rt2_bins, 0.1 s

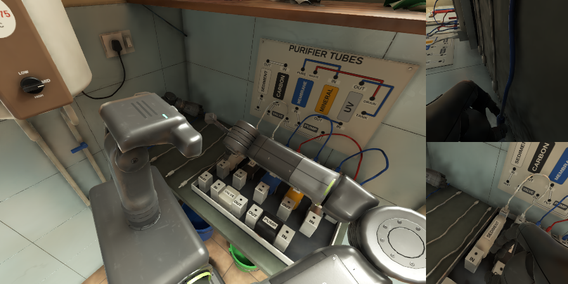R 349 114 1104, -13 33 -94, 93 36 0, 30, tips 15 24 124, 23 69 126, 6 69 125, -10 41 66, -21 39 60. L 554 637 927, 81 19 -56, -22 98 0, 3, tips 16 -34 123, 16 -59 125, 7 -45 64, -10 -42 57, -22 -42 52. Base. Camera 28 -249 1569, 43 63 -65, 82 -57 0

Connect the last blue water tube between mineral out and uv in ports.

0 128 128 128 128 128 128 174 128 128 128 128 128 128 128 128 128 128 128 128 128 128 128 126 128 136 127 133 129 255 128 128 128 128 128 128 128 128 128 128 127 127 128 128 128 128 128 128
